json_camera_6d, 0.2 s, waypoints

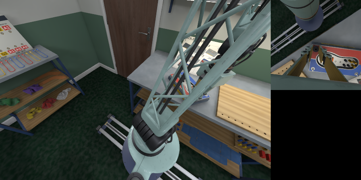R 402 43 620, 0 64 77, -25 -75 61, 26. Base. Camera 595, 0 -63 -77
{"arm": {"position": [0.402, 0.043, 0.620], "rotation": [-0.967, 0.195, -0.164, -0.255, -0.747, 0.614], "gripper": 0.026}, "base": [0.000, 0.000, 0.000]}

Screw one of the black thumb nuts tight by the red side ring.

{"arm": {"position": [0.402, 0.043, 0.620], "rotation": [-0.968, -0.196, 0.155, 0.250, -0.749, 0.614], "gripper": 0.000}, "base": [0.000, 0.000, 0.000]}
